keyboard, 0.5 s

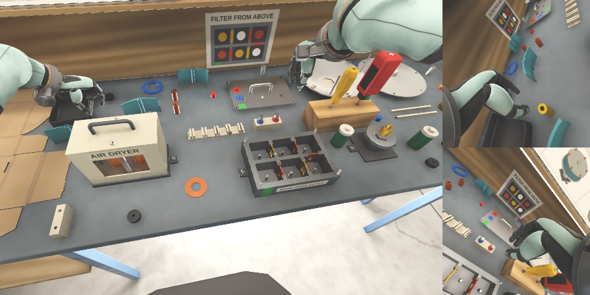R 176 298 403, 0 100 0, -10 0 100, 14, tips 12 26 105, 20 52 105, 5 52 105. L -341 431 453, 1 100 2, -56 2 -83, 18, tips 13 -18 104, 13 -60 105, 5 -37 62. Base. Head -10 46. Camera 1350, 2 81 59, 100 -2 0

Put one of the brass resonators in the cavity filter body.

L> a1 f3 s17 i1 e20
